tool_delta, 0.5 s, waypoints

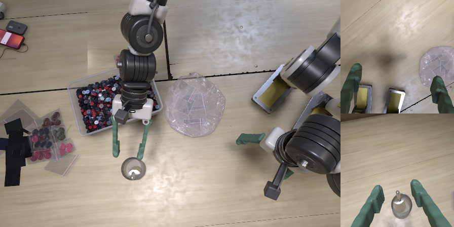R -121 695 71, -16 64 -75, -99 -11 11, 50. L 239 649 55, 1 100 1, -77 0 64, 124. Camera 1021, -1 97 25, 100 1 0

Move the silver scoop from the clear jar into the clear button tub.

R435490556500500500500 L502500586500501500500
